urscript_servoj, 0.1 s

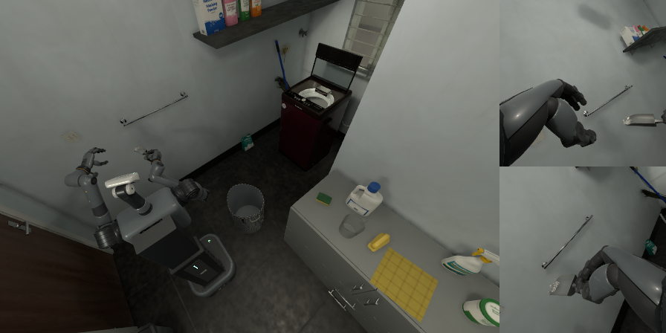R joints 15 15 -29 130 -28 -75 124, 583 -115 321, 82 53 -23, 53 -85 -7, 0, tips 17 37 123, 23 46 120, 6 57 124, -14 42 56. L joints 39 23 0 128 41 -74 20, 592 103 449, 52 -52 -68, -66 27 -70, 53, tips 17 -12 124, 27 -82 125, 6 -81 125, -16 -82 121. Torso joints 692. Base. Camera -625 -231 1301, 52 -31 -79, -59 -80 -8
servoj([0.2611, 0.2571, -0.4990, 2.2717, -0.4916, -1.3013, 2.1644]) # right
rq_move(255) # right
set_thumb([0.017, 0.037, 0.123]) # right
set_index([0.023, 0.046, 0.120]) # right
set_middle([0.006, 0.057, 0.124]) # right
set_ring([-0.014, 0.042, 0.056]) # right
servoj([0.6779, 0.3975, -0.0006, 2.2327, 0.7109, -1.2907, 0.3545]) # left
rq_move(113) # left
set_thumb([0.017, -0.012, 0.124]) # left
set_index([0.027, -0.082, 0.125]) # left
set_middle([0.006, -0.081, 0.125]) # left
set_ring([-0.016, -0.082, 0.121]) # left
set_torso([0.692])
set_base([0.000, 0.000, 0.0000])

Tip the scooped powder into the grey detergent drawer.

servoj([0.2601, 0.2556, -0.5025, 2.2740, -0.4964, -1.3026, 2.1657]) # right
set_thumb([0.024, 0.078, 0.099]) # right
set_index([0.023, 0.033, 0.113]) # right
set_middle([0.006, 0.028, 0.103]) # right
servoj([0.6763, 0.3988, 0.0026, 2.2369, 0.7131, -1.2926, 0.3544]) # left
set_base([0.035, 0.000, -0.0235])
